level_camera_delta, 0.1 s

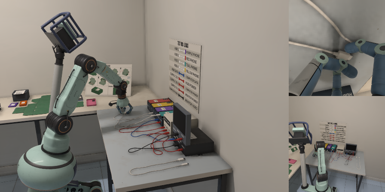R -164 712 1820, 5 97 24, 19 -24 95, 35, tips 0 28 102, 21 12 133, -21 12 133. Base. Camera 710, -1 30 95, 100 2 0

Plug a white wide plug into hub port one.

R500500500500500500488t500501500i492495501m508495501 B500500500
